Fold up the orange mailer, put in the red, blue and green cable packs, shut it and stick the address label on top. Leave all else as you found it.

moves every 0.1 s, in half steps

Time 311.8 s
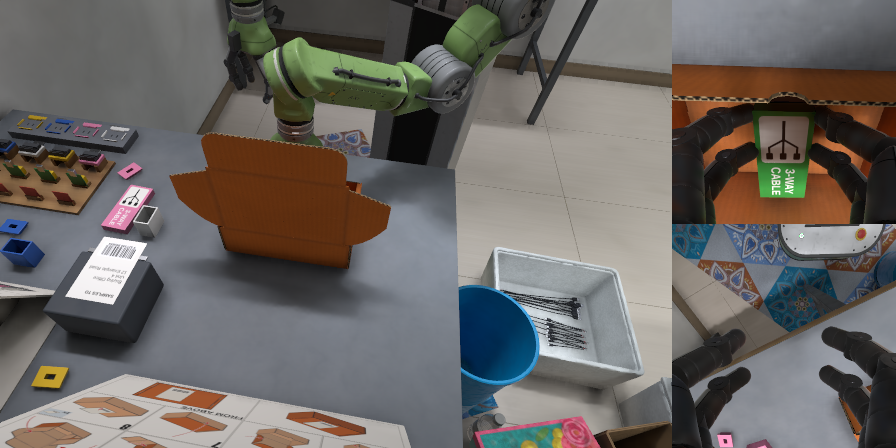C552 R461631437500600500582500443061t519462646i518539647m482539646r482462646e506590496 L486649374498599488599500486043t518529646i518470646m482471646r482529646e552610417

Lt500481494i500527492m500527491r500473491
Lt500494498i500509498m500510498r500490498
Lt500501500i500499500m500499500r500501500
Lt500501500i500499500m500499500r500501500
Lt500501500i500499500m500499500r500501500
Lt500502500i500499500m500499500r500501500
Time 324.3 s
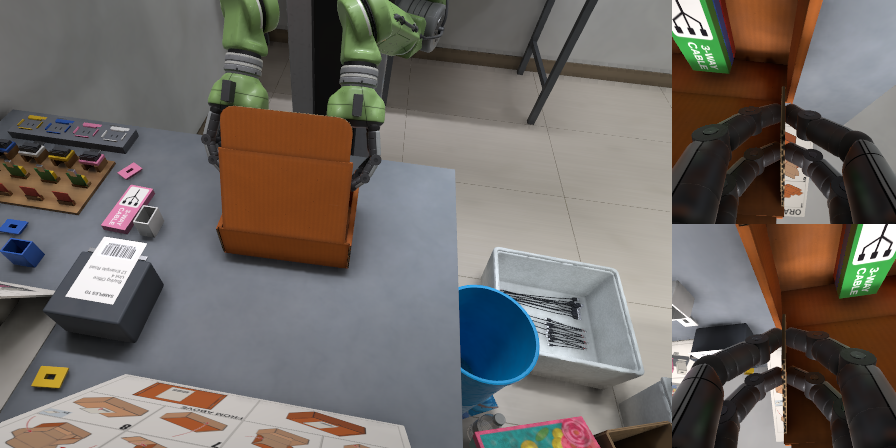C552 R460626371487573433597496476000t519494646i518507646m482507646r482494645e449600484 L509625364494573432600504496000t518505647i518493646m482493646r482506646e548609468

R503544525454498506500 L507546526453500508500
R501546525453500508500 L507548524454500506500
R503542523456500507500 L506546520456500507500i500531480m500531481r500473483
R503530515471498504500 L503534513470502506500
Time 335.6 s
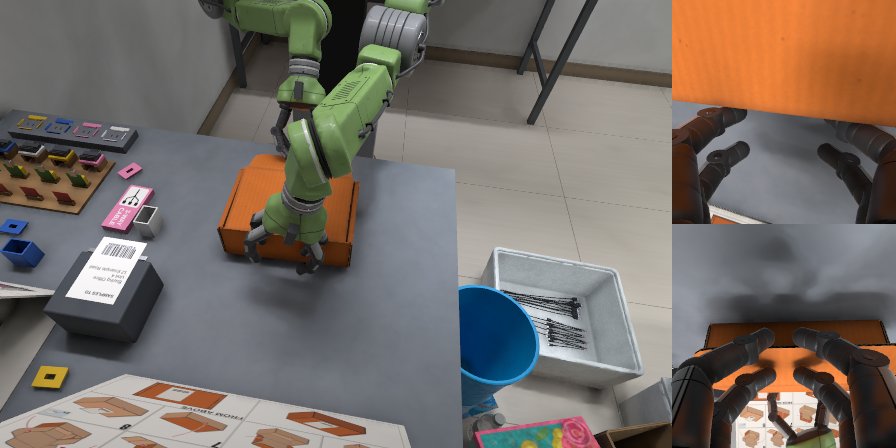C552 R484644400493575434599500489014t519485646i518515646m482515647r482485647e436608495 L482647341474597503596526488060t519538647i518462647m482462647r482538646e526590411

R498472481496500501500m500500499
R498466479494500501500 L500502502
R499462475492502500500
R498462471492502500500t499499501i500500501 Lt500499499
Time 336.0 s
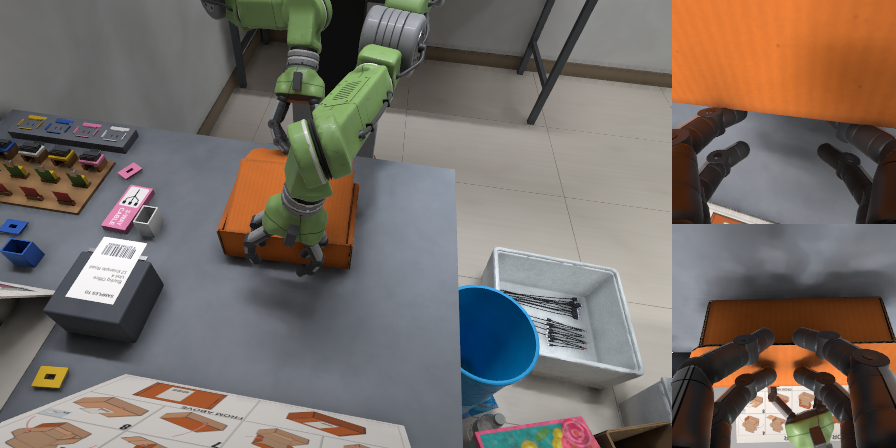C552 R484636396492572431599500489014t519485646i518515646m482516646r482485646e437607494 L482647340474597502596526488060t519538647i518462647m482462647r482538646e526589411

R497462469492500500500
R496468462492500500500m500499501
R496480460
R496500471t499500500
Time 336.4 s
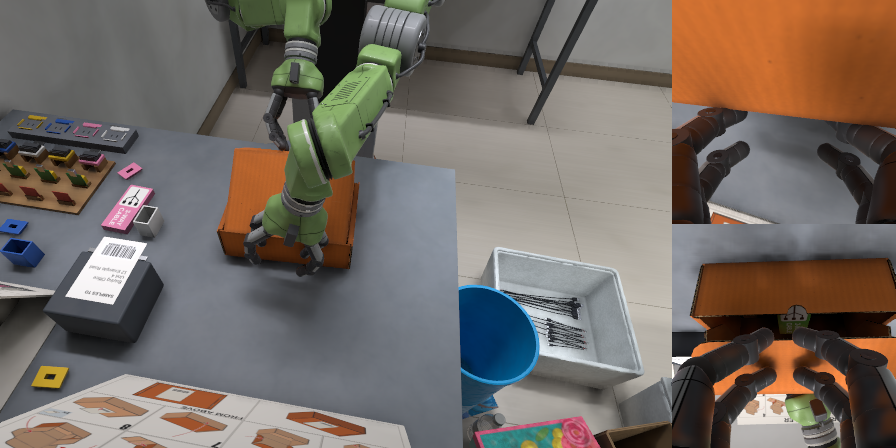C552 R483629390492569428599500489014t518485647i518515647m482515646r482485646e441608491 L482647340474597502596526488060t518538646i518462647m482462647r482538646e526589411

R500514484502500498500
R498522489504500499500 Lt500500501
R499522487504500499500
R499522485t501500500
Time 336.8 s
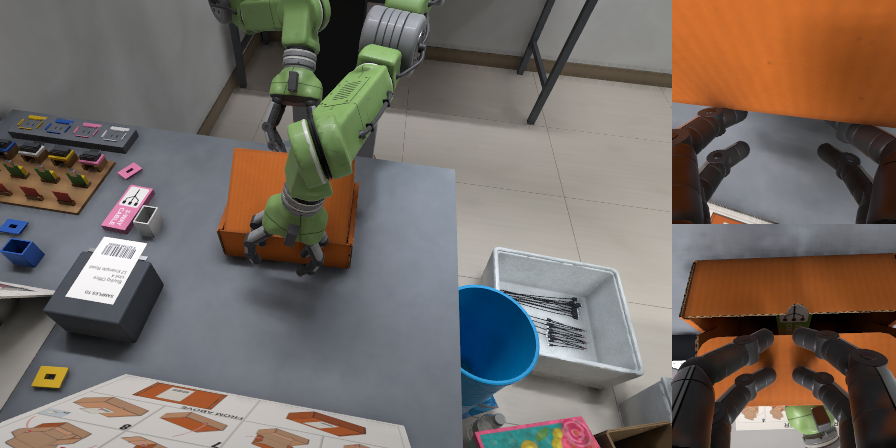C552 R483631386493570429599500489014t518485647i518515647m482514646r482485647e443608490 L482647340474597502596526489060t518538647i518462647m482462647r482538646e526589411

R499524487
R500520492t501500499m500501501
hold
R500508500m500502501r500498500
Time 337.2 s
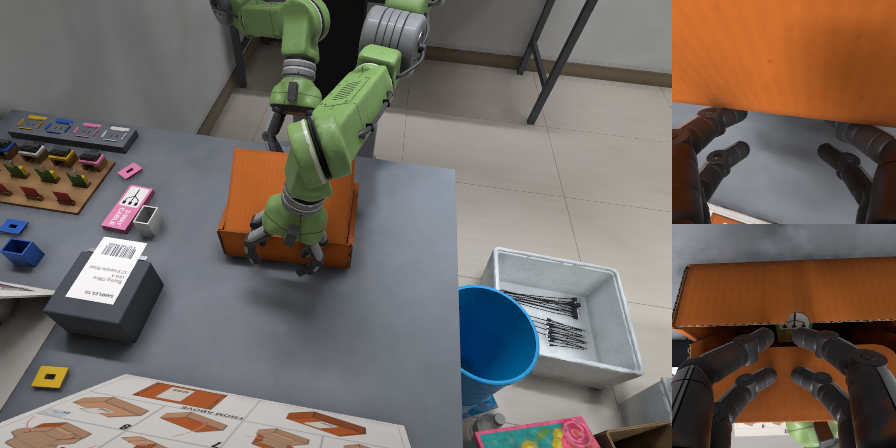C552 R483635384493570429599500489014t519485647i518515647m482513646r482486646e443609489 L482647340474597502596526489060t518538647i518462647m482462647r482538646e526589411

Rm500503501 Li500499499
R500508502
hold
R501506506m500503501 Li500499500
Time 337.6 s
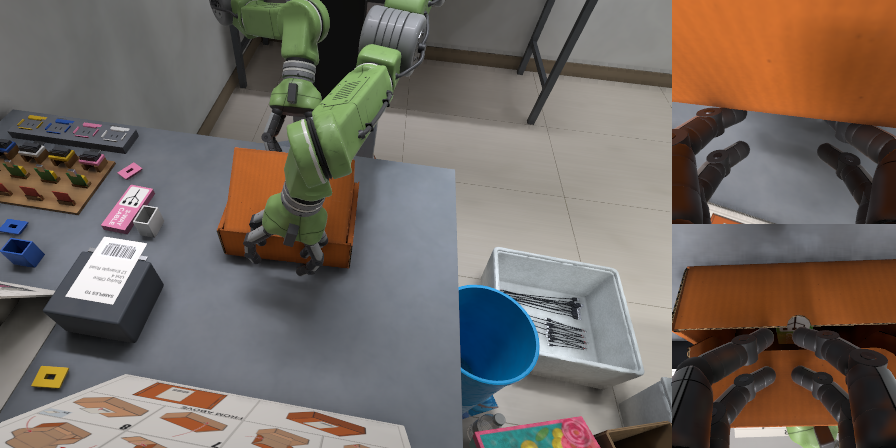C552 R483635384493570429599500489014t519485646i518515647m482514646r482485646e443609490 L482647341474597503596526489060t518538647i518462646m482462647r482538646e526589411

R502506511m500504501
R501508515r500500501
R501506515 Lt500499499
R502504509m500503501
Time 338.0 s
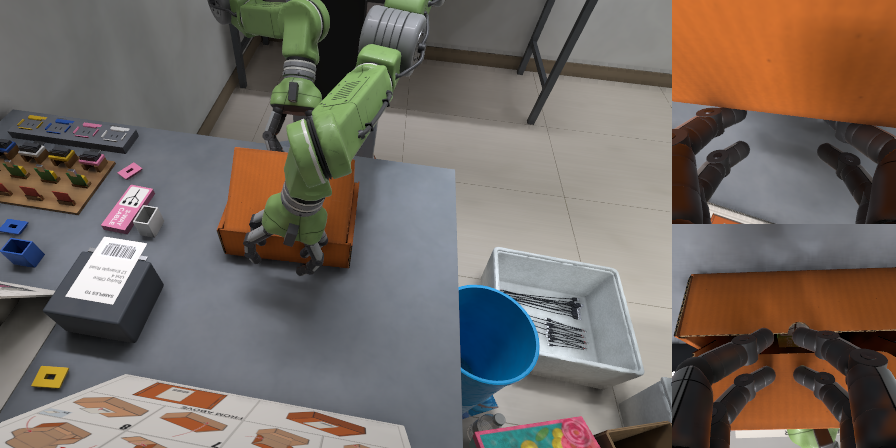C552 R483636387493570429599500489014t519485646i518515647m482516647r482484647e442609491 L482647341474597503596526489060t518538647i518462646m482462647r482538646e526589411

Rm500502501
Rm500501501
Lt500501500i500499501
L502498502
Rr500501500 L501480494t500501501
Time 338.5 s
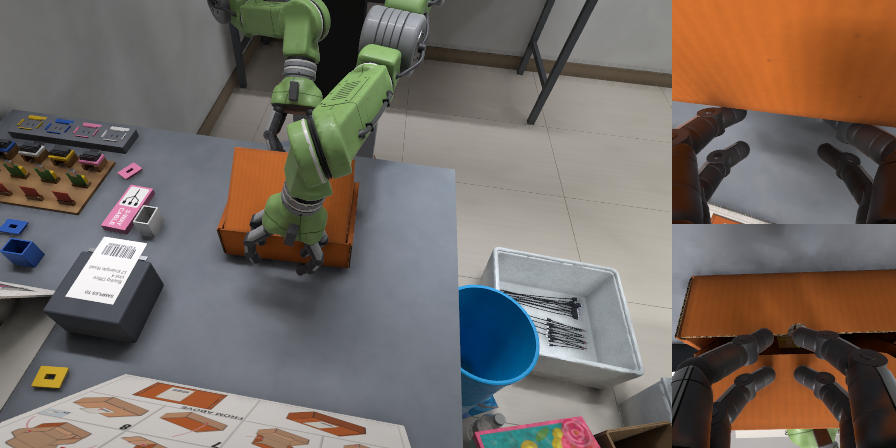C552 R483636387493570429599500489014t519485646i518515647m482516647r482484647e442609491 L482647341474597503596526489060t518538646i518462647m482462647r482538646e526589411

Rm500501500 L503460486498498498500
L510448500492496488500
Rm500500499 L518446522487496477500i500501500
R500502502m500500501 L522448538484498470500
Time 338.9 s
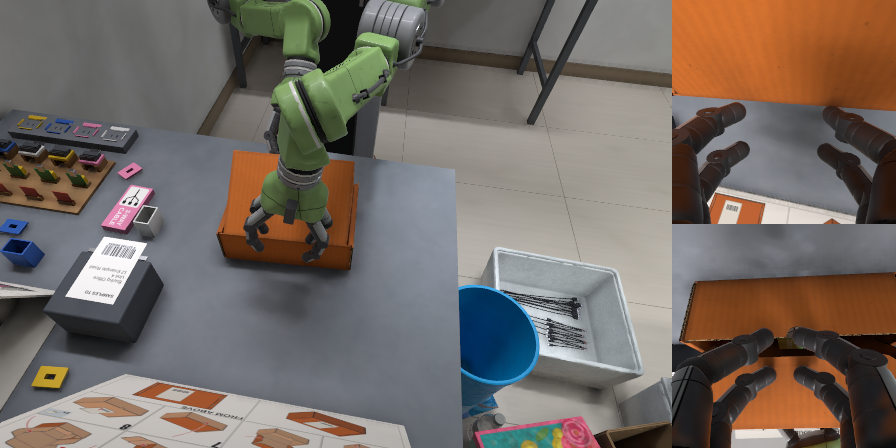C552 R483636387493570429599500489014t519485646i518515647m482516646r482485647e442609491 L485636342485599496598515489061t518538647i518461647m482462647r482538646e525587413

Rm500500501r500500499 L521450544484498470500
L518458559489498477500
L514468569493500486500
L508484549
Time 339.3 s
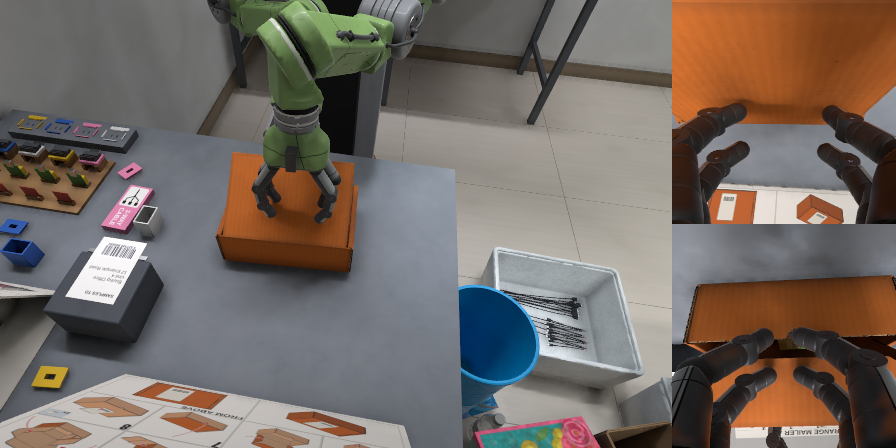C552 R483636387493570429599499489014t519485646i518515647m482515647r482485646e442609491 L489627353498599487599501489060t518538647i518462647m482462647r482538646e525589425

Rm500500499 L504496519501500496500
hold
hold
hold
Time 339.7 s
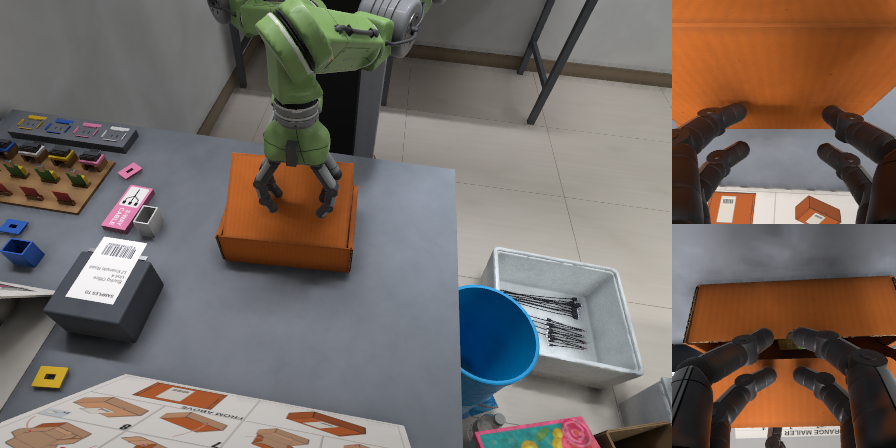C552 R483636387493570429599499489014t519485646i518515647m482515646r482485646e442609491 L489627354499599488599500490060t518538647i518462647m482462647r482538646e525589426

hold
R497498495500498500500m500500501 L500512500500498500500
R494494489500494500500 L502522498500496500500
R496496481 L502522500500496500500
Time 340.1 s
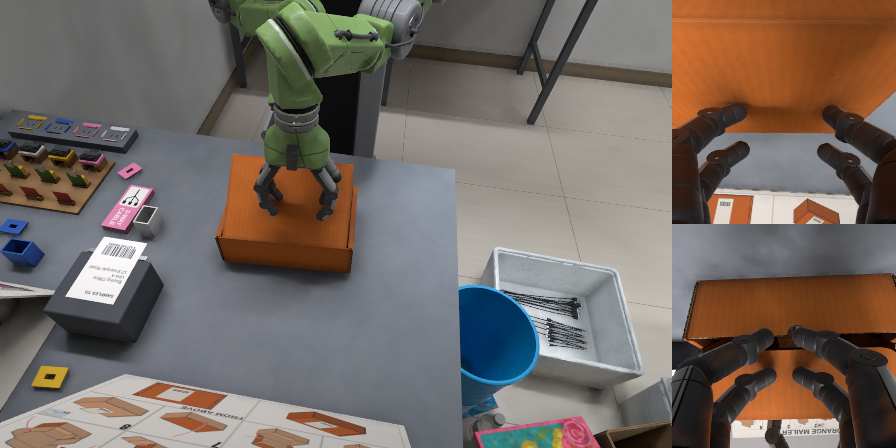C552 R482636386494570429600500491014t519485646i518515647m482515646r482485646e442609491 L489629354499599488600500491060t518538647i518462647m482462647r482538646e525590426

R497502477 L502516502
R500504484
Li500499500
L502510502
hold
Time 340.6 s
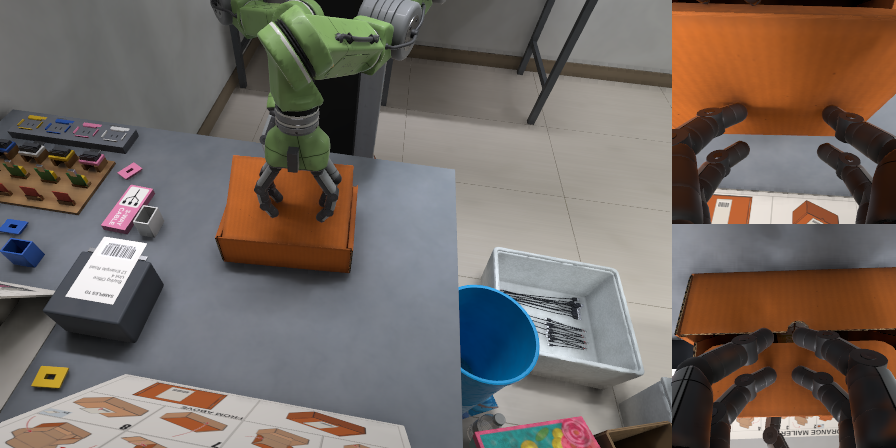C552 R482636383495570429600500492014t519485646i518515647m482514646r482485646e444609490 L489630354499599487600500492060t518538647i518462646m482462647r482538646e525590426

R500504498m500502501 L501510504
R500512502500500500500 L503518507
R499520506 L502524511500498498500
R500524508500498500500 L502526511
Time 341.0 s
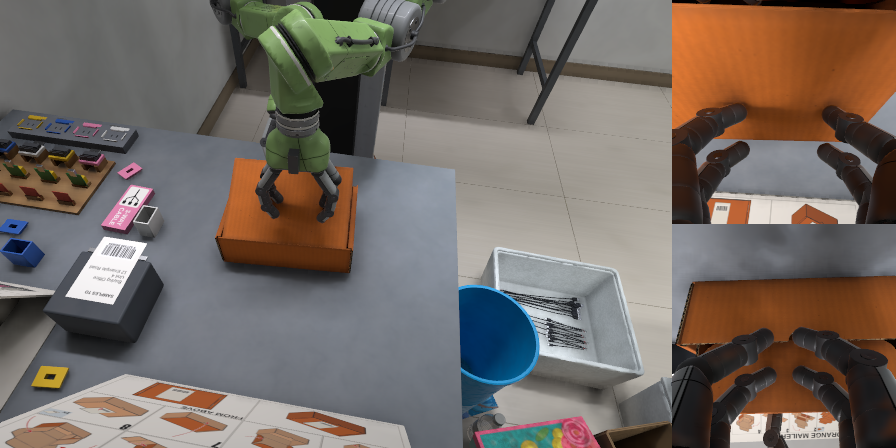C552 R482639384495571429600500492014t519485646i518515647m482515647r482485646e443609491 L489632355499599488600500493060t518538647i518462646m482462647r482538646e525591427

R501522513 L502524511
R501510525500500500500 L500524508t501500499
R498496538 L500522508i500499501
R487486540m500501500 L501518506
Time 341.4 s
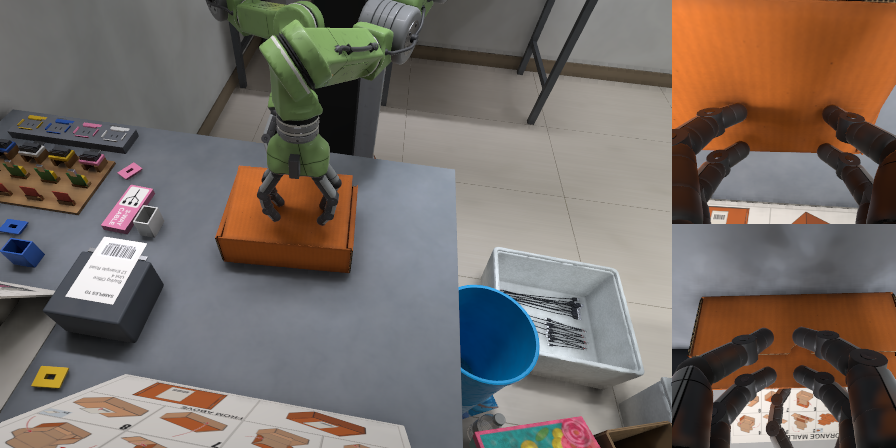C552 R481639390495571429600500493014t519485646i518515647m482516647r482485646e440609494 L489635356499599488600500493060t519538646i518462646m482462647r482538646e526593428

R476480536m500500499 L501518506
R468476526 L501522506t500500501
R463476519m500499500 L501524506
R462474514e496500528 L503524507e501504504
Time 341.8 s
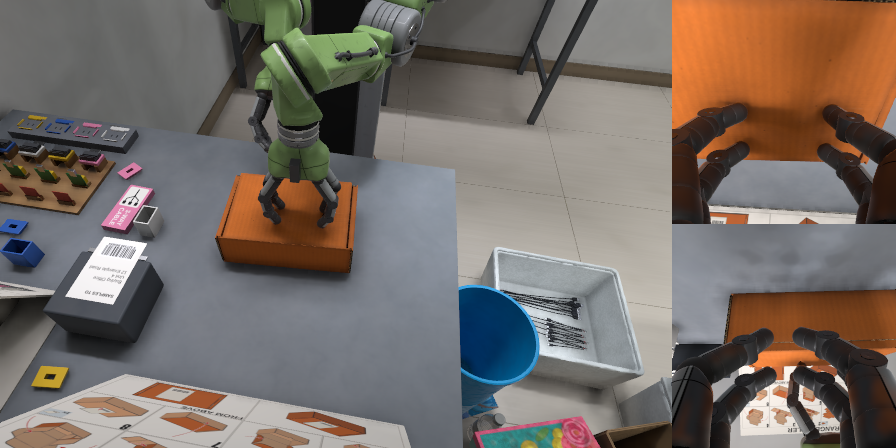C552 R475635395495571429600500493014t519485646i518515647m482515646r482485646e436606501 L489638357499599488600500493060t519538647i518463646m482462647r482538646e526595429

R463476510 L503524507i500498501e505504507
R476486507 L501518504
hold
hold
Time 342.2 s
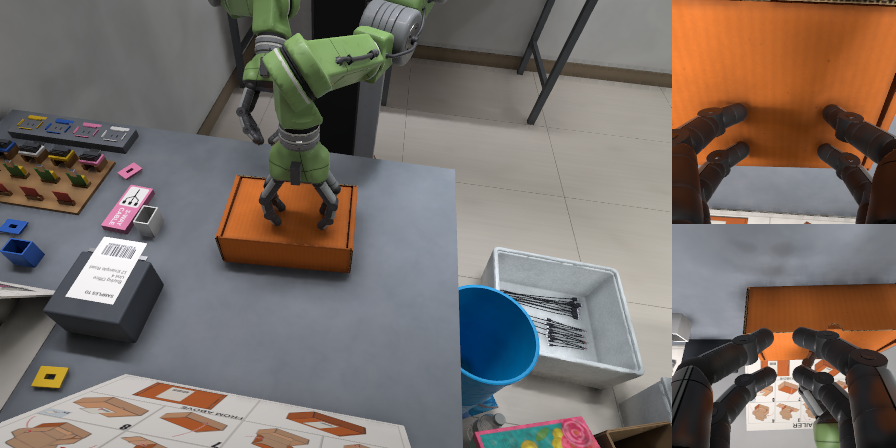C552 R470631397495571429600500493014t519485646i518515647m482515647r482485646e435606505 L489639357499599488600500493059t519538647i518463647m482462647r482538646e527595430

hold
L502488502
R500502500 L502466502t499500500i500497501
L500446502i500499500
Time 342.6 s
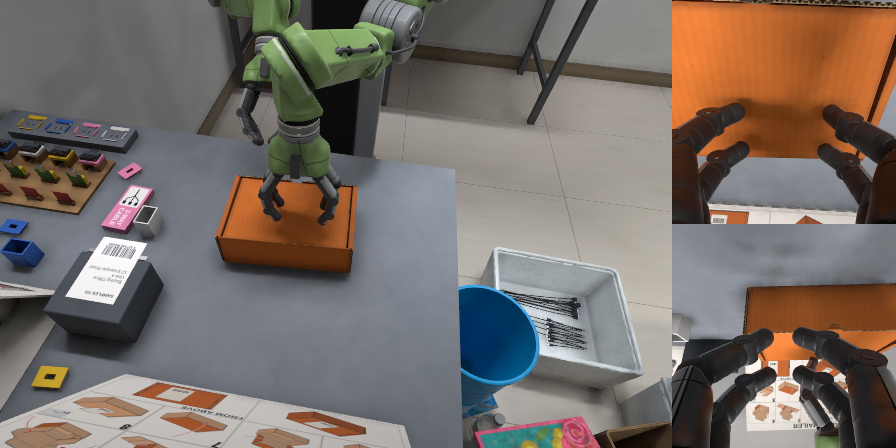C552 R470631396495571429600500493014t519485646i518515647m482515647r482485646e435606505 L489635357499599488600500493062t519538647i518460647m482462647r482538646e526594430

L500448502i500501499
L500468502
hold
L502502500
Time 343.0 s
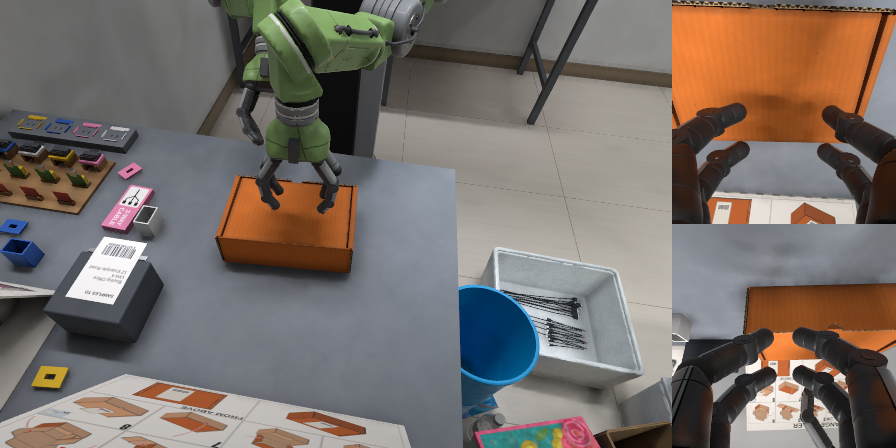C552 R470631396495571429600500493014t519485646i518515647m482515647r482485646e435606505 L489629358500599488600500493060t518538647i518462646m482462647r482538646e526591429

hold
hold
hold
R475492484501492513500t500495501i500505500m500505500r500495501 L516486503500518500500t500494500i500506500m500506500r500494500
R448486464502482527500e535510491 L530472504502536498500t500488500i500511500m500511500r500489500
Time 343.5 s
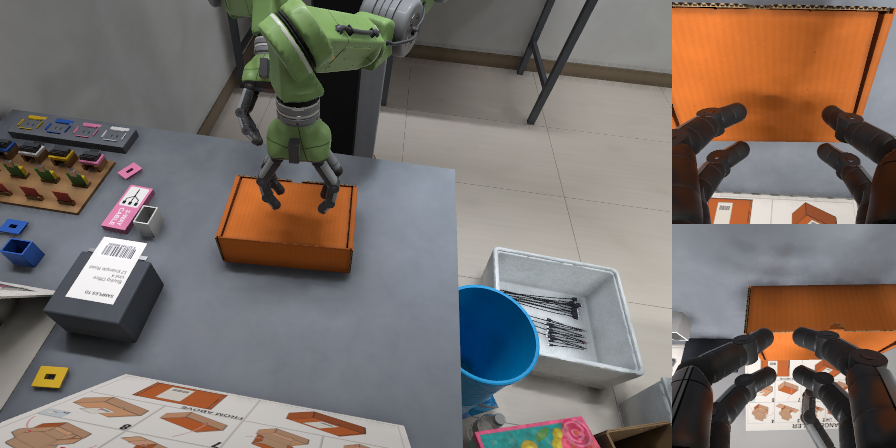C552 R468630395494571430600503495016t519484646i518516647m482515647r482485646e437606505 L490628358499599488599499488059t518537647i518462646m482463647r482537646e527590429

R440490458502476537500t500496500e538514486 L536474506503546497500t500488500i500512500m500512500r500488500
R443502461501474541500 L536488506503550497500t500487500i500512500m500512500r500488500
R443508461503472544500r500499500 L534496505503554497500t500487500i500512500m500513500r500488500
R443510461503472544500 L532498505503554495500t500494500i500511500m500511500r500489500
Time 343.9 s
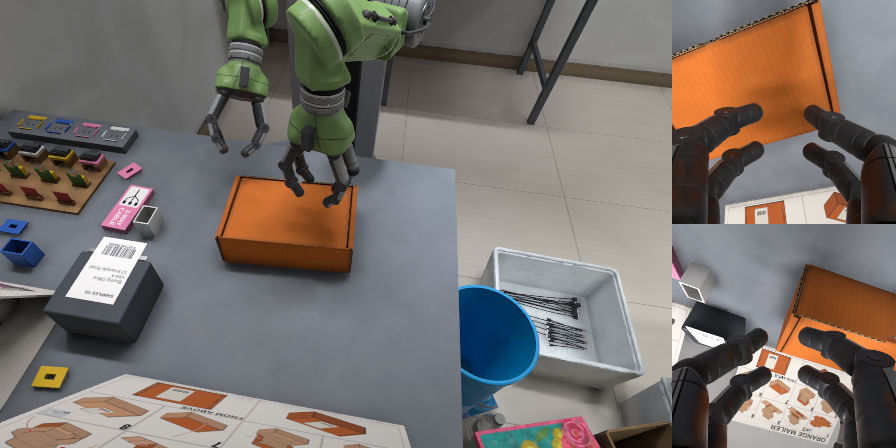C552 R457630387489570429596527511024t519480646i518520647m482520647r482481647e444609502 L497624359497599490591498458032t518523647i518475647m482475647r482525646e531586431

R443510461503474544500 L529498506503552495500t500495500i500505500m500506500r500495500
R445512461503474544500 L531498507503552497500m500501500
R447512462503474544500 L531500507505552497500t500493498i500506498m500507498r500494498
R447510462502472546500 L531500507503554497500t500499500i500502500m500502500r500498500
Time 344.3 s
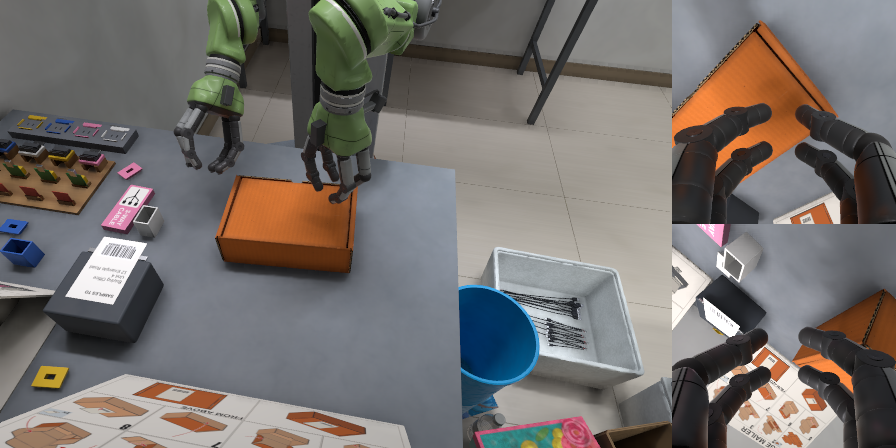C552 R444632378481567428576556532024t519480646i518520647m482520647r482480647e448611497 L504623360497600494565497424017t518515647i518483646m482483647r482517646e534584432

R445510459502472546500 L529498506503554495500i500502500
R445510459503472544500 L529496506503554495500
R445510459501472543500 L529496508503552497500m500499500
R443512459501474543500e503506484 L529496508503552497500e509494504
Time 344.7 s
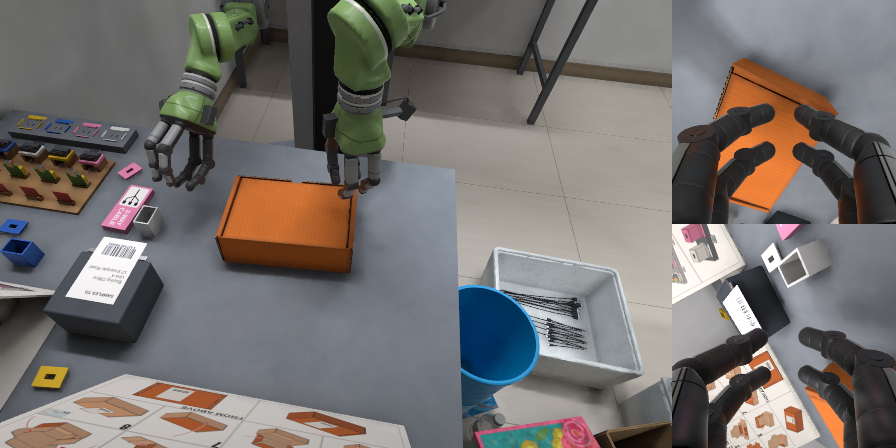C552 R432633368476561424547575546024t519480646i518520647m482520647r482480647e450613491 L510622361498600497530498405015t518515647i518484646m482485647r482516646e536580434

R440512456502476539500e502510464 L529492508503552497500e508498500
R437512451502478535500e499506475 L531492509503552497500e508500500
R433518442501486523500e499502477 L545502512503546497500e513508507
R433520440501494513500 L552506514503536497500e517512514
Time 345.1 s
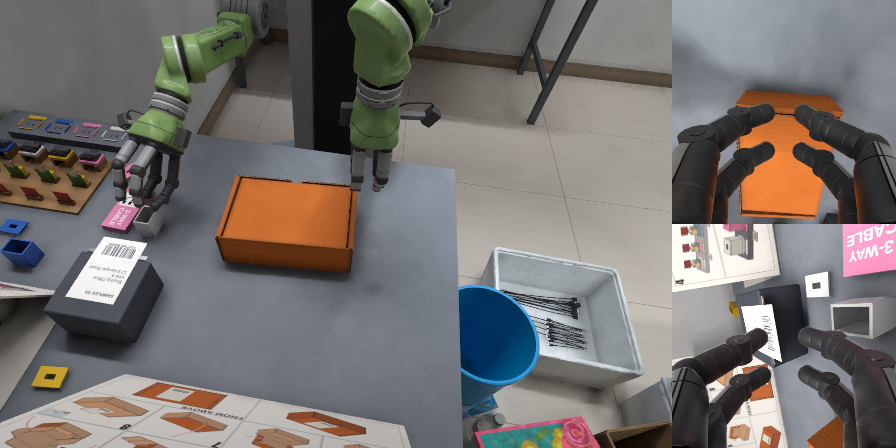C552 R418636358474556421520583552024t519480646i518520647m482520647r482480647e450613482 L517621363499600499494499400015t518515647i518485646m482485647r482516646e538581434

R458514460501498504500 L538508512
R485506484 L515504505500506498500
hold
hold
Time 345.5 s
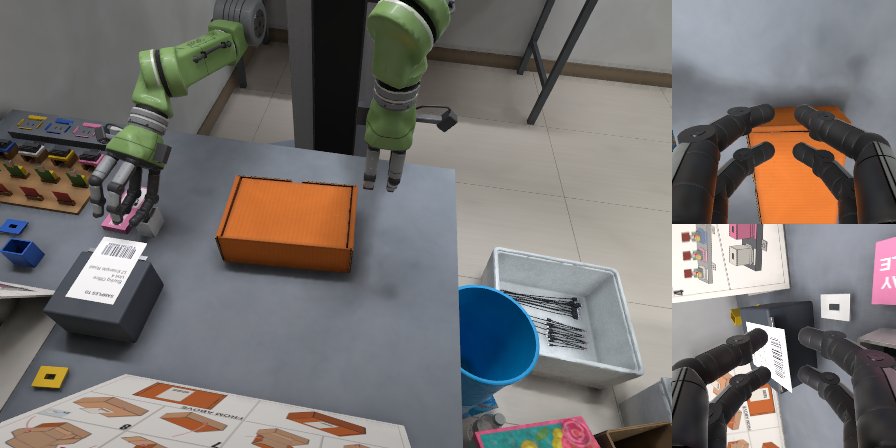C552 R413637352474556421518583553024t519480646i518520647m482520647r482480647e448614476 L522622364500600500486500401015t518515647i518485646m482485647r482516646e540582436

hold
hold
R502502502 L500502500
hold
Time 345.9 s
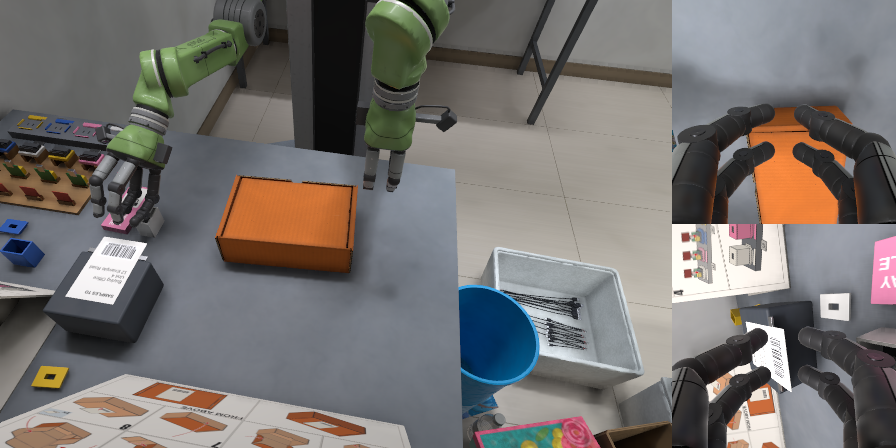C552 R413637353474556421518583553024t519480646i518520647m482520647r482480647e448614476 L522622364500600500486500401015t518515647i518485646m482485647r482516646e540582436

hold
R502500502
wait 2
B498496505
B492485517
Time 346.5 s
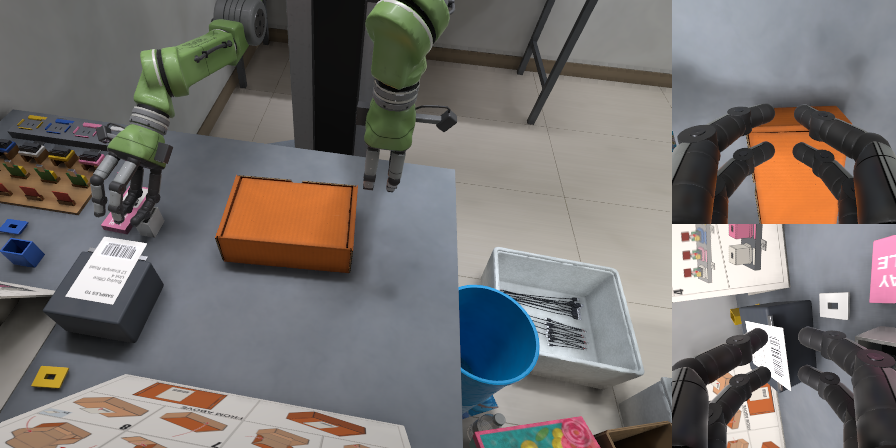C552 R413637353474556421518583553024t519480646i518520647m482520647r482480647e448614476 L522622364500600500486500401015t518515647i518485646m482485647r482516646e540582436

B485471533
B480460545
B478457548
R495502503 B480461543
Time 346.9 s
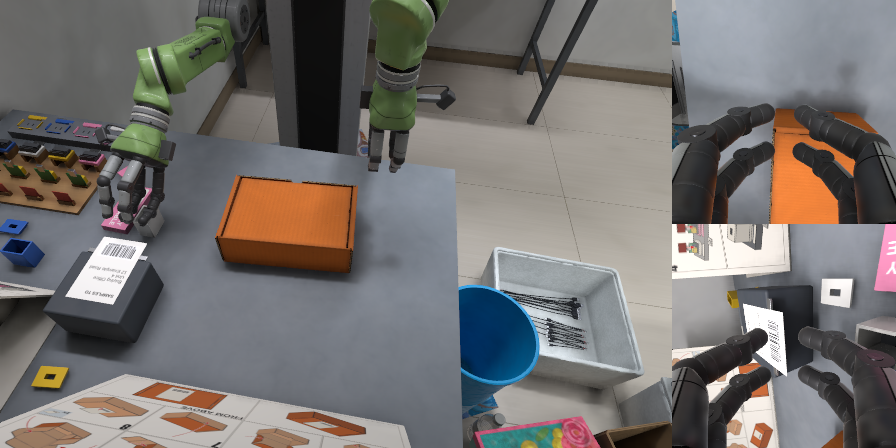C552 R416637353482556419512583554024t519480646i518520647m482520647r482480647e437614479 L524622375500600500496500400015t518515647i518485646m482485647r482516646e532582450

B486473530
B494488514
L510508494
hold
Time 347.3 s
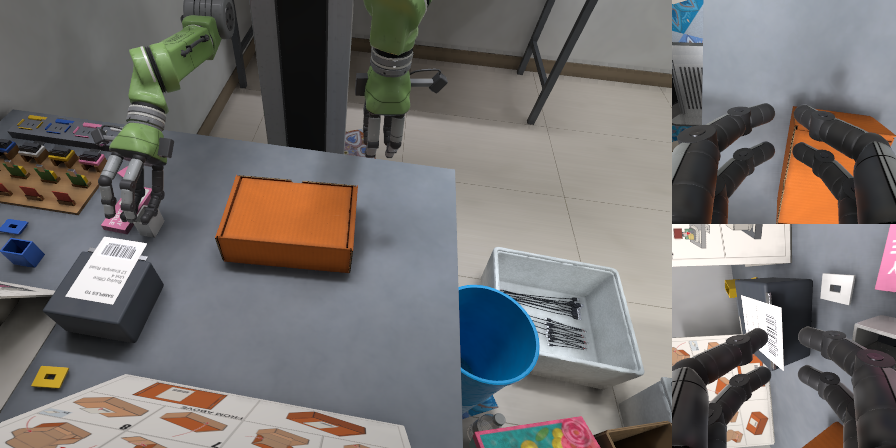C552 R417637353488556418509583555024t519480646i518520647m482520647r482480647e431614480 L522622384501600500504500400015t518515647i518485646m482485647r482516646e528582457

hold
hold
hold
hold
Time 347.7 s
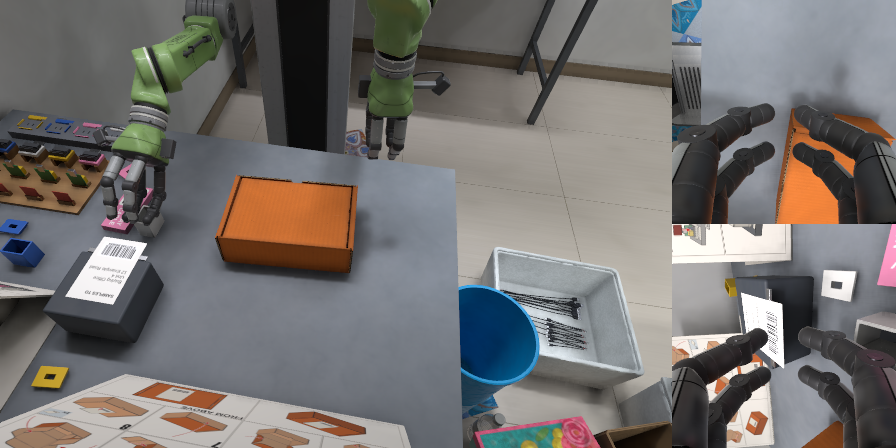C552 R418637353488556418509583555024t519480646i518520647m482520647r482480647e431614480 L523622383500600500503500400015t518515647i518485646m482485647r482516646e528582456

hold
hold
hold
Ri500498499m500498499r500501499
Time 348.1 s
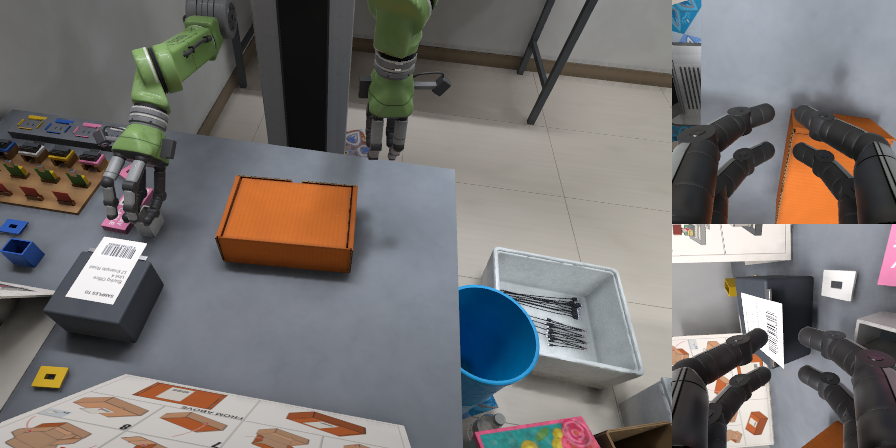C552 R418637353488556418509583555024t519480646i518520647m482520647r482480647e431614480 L524622383500600500503500400015t518515647i518485646m482485647r482516646e528582456

R497508495t500501500i500496499m500496499r500504499
R497516487t500508498i500487496m500488496r500512496
R496522481t500501500i500498500m500498500r500502500
R495524476t500508497i500489496m500489496r500510496
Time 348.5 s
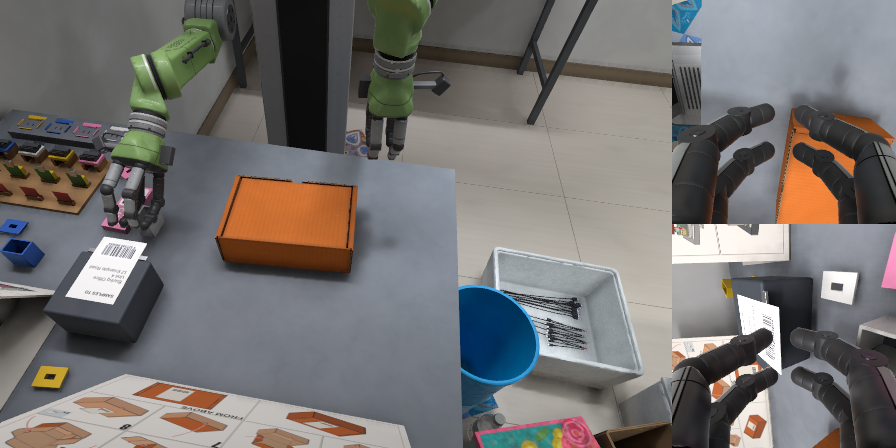C552 R417640350488556418509583555011t519485645i518512645m482512645r482488645e431614478 L524622383500600500503500400015t518515647i518485646m482485647r482516646e528582456

R495518476494500501500t500498501i500506502m500505502r500495502
R496510479487500503500
R496504481483500502500
R498502481483500502500
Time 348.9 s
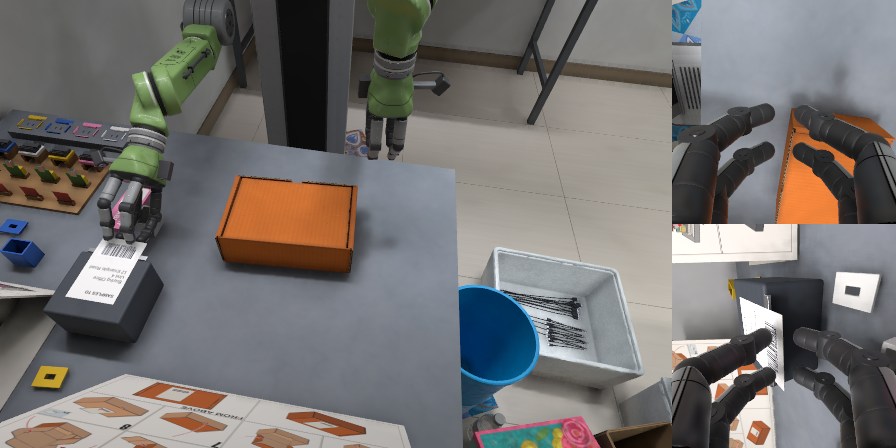C552 R416642345487550414507587549017t519483646i518516647m482516646r482484646e431615475 L523622383500600500503500400015t518515647i518485646m482485647r482516646e528582456

R498502489i500501500
R500502498496500501500
hold
Rt500502500i500497500m500497500r500503500
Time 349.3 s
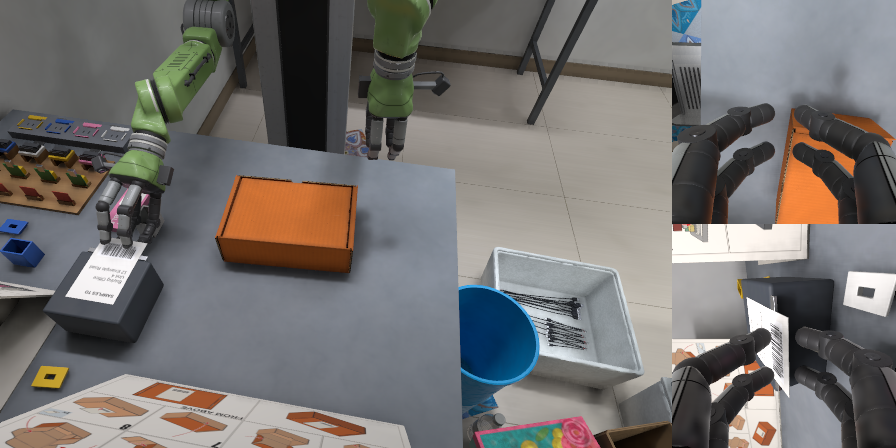C552 R416642343487545412507589545019t519483646i518517647m482517647r482483646e431616475 L523622383500600500503500400015t518515647i518485646m482485647r482516646e528582456

Rt500504500i500495500m500495500r500505500
Rt500504500
Rt500504500i500495500m500495500r500505500
Rt500504500i500495500m500495500r500505500
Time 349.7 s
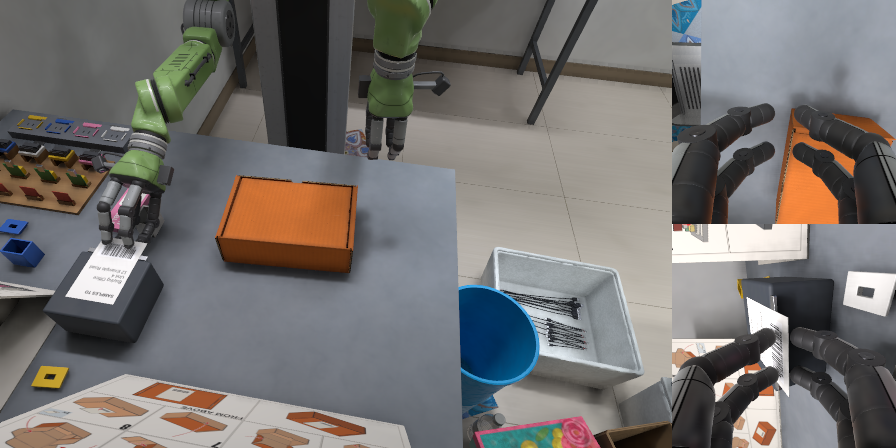C552 R416642343487545412507589545011t519486646i518513647m482513647r482487647e431616475 L523622383500600500503500400015t518515647i518485646m482485647r482516646e528582456

Rt500504500i500495500m500495500r500505500
Rt500504500i500495500m500495500r500505500
Rt500504500i500495500m500495500r500505500
Rt500504500i500496500r500501500
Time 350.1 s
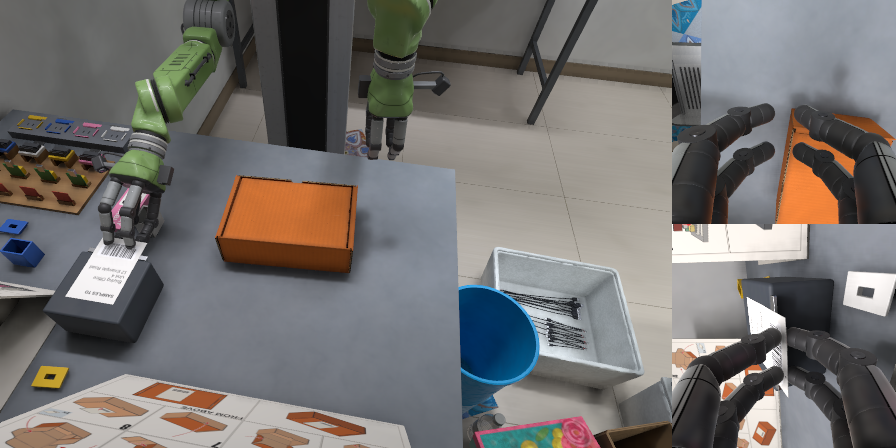C552 R416642343487545412507589545000t519491647i518508647m482508647r482492647e431616475 L524622383500600500503500400015t518515647i518485646m482485647r482516646e528582456

Rt500501500i500498499m500497499r500503499
Rt500513493i500479488m500479488r500521488
Rt500525484i500463473m500463473r500538473
Rt500532476i500456462m500455461r500546461
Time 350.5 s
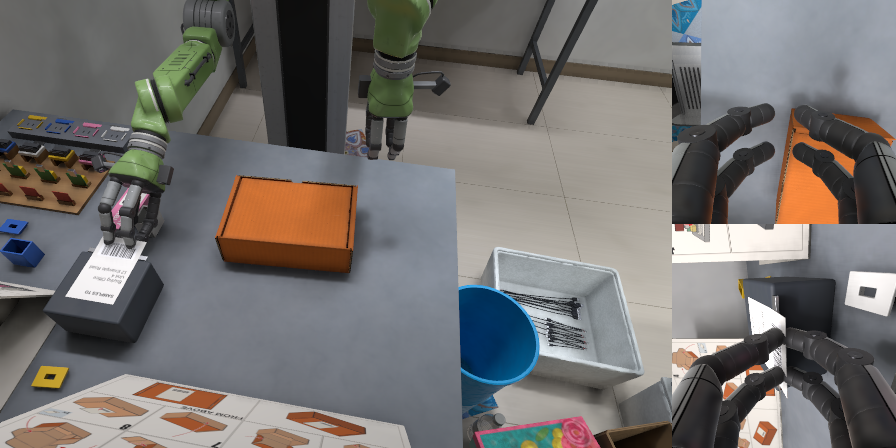C552 R416642343487545412507589544000t519494646i518505646m482505646r482494646e431616475 L524622383500600500503500400015t518515647i518485646m482485647r482516646e528582456

R500502502500500500500i500457463m500457463
R499496504496500501500t499530479r500544463
R500484508489500502500
R504464521485500503500r500543464
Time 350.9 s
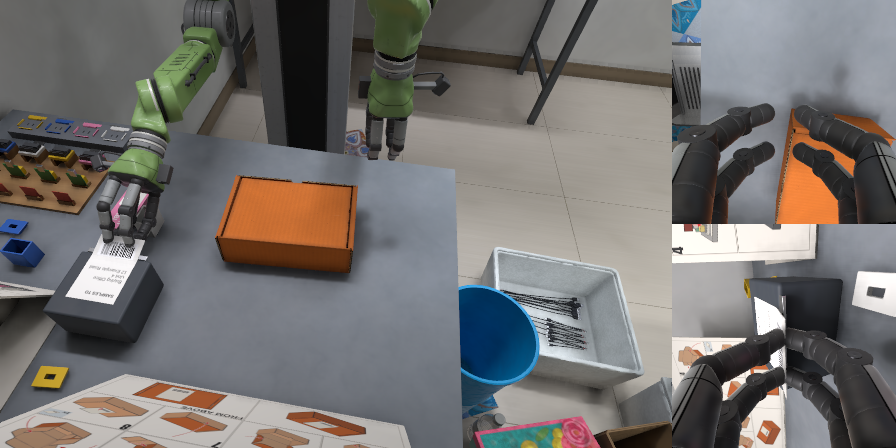C552 R416641343487543410506590542000t519495645i518505645m482505646r482495645e431616476 L524622383500600500503500400015t518515647i518485646m482485647r482516646e528582456

R506448536481500502500
R507442541481500502500
R516446538481500502500
R548462535487498501500
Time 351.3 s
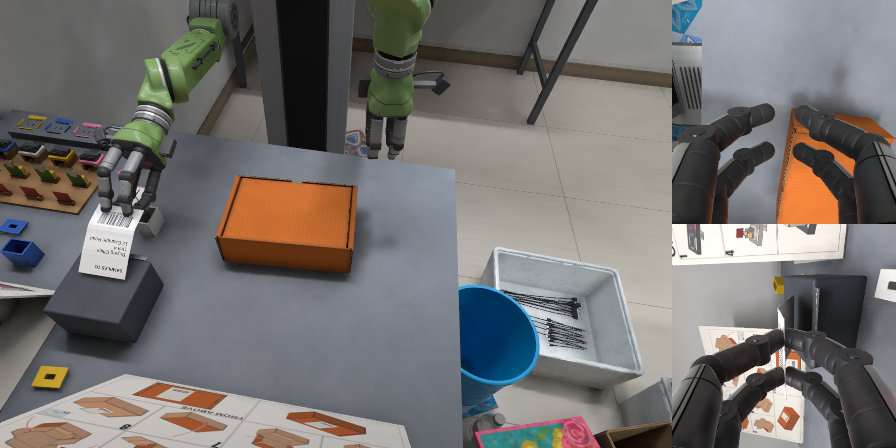C552 R418628350486529405505596529000t518495645i518505645m482505645r482495645e432616486 L523622383500600500503500400015t518515647i518485646m482485647r482516646e528582456

R581482534494496501500
R595492533496496501500
R599498534498496502500
R599500536498494500500
